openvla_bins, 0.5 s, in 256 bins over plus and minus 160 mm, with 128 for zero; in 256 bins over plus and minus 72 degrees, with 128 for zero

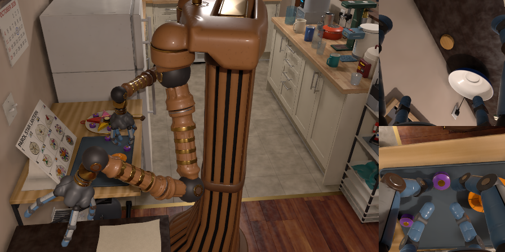R -350 79 1942, 0 84 55, -71 39 -59, 47, tips 0 -33 179, 34 0 179, 0 34 179, -33 0 179. L -447 310 1255, -53 73 43, 76 20 62, 195, tips 0 110 179, 110 0 179, 0 -110 179, -110 0 179. Base. Camera 1192, 0 -84 -55

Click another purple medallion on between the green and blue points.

130 147 141 128 128 128 62 128 128 128 128 128 128 128 128 128 128 128 128 128 128 128 128 128 128 255 128 128 128 128 128 128 128 128 128 128 128 128 128 128 128
